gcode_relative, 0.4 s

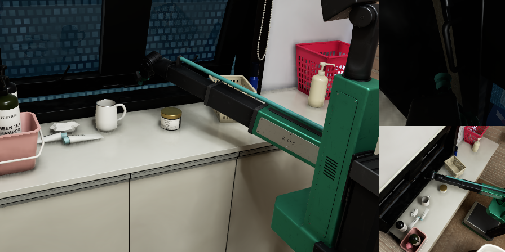R 948 342 100, 71 0 -71, 70 4 71, 40. Camera -759 999 752, 80 -43 -42, -45 -89 6

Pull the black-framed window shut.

G91 G1 X35.5 Y4.5 Z-0.2
